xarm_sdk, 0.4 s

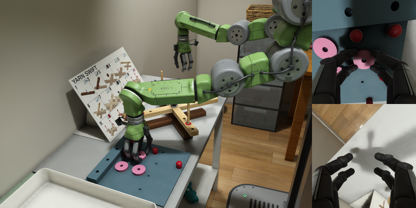R 557 -332 110, 0 0 -100, -72 70 0, 45, tips 19 -30 147, 18 30 147, -18 30 146, -18 -30 146. L 536 317 20, 0 0 -100, -18 -98 0, 25, tips 19 20 146, 18 -21 146, -18 -21 146, -18 22 146. Base. Camera 143 1050 703, 34 -80 -49, -93 -36 -5
right.set_servo_cartesian([556.8, -332.4, 109.8, 179.9, -0.1, -134.1])
right.set_gripper_position(300)
right.move_thumb(18.7, -30.4, 146.8)
right.move_index(18.4, 30.2, 146.6)
right.move_middle(-18.4, 30.4, 146.4)
right.move_ring(-18.4, -30.2, 146.0)
left.set_servo_cartesian([535.9, 317.4, 20.4, -180.0, 0.0, -10.4])
left.set_gripper_position(167)
left.move_thumb(18.6, 20.1, 146.2)
left.move_index(18.4, -20.6, 146.2)
left.move_middle(-18.4, -21.3, 146.2)
left.move_ring(-18.4, 21.5, 146.0)
base.move(0.0, 0.0, 0.0)

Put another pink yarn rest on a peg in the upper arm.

right.set_servo_cartesian([556.4, -332.6, 110.0, 179.8, 0.0, -134.1])
right.set_gripper_position(302)
right.move_index(18.4, 30.3, 146.7)
right.move_middle(-18.4, 30.3, 146.5)
right.move_ring(-18.4, -30.9, 146.2)
left.set_servo_cartesian([532.5, 310.7, 37.6, -180.1, 0.0, -10.6])
left.set_gripper_position(67)
left.move_thumb(18.0, 12.9, 143.5)
left.move_index(18.4, -10.5, 142.9)
left.move_middle(-18.4, -11.4, 143.3)
left.move_ring(-18.4, 10.9, 142.7)
base.move(0.1, 0.0, 0.0)
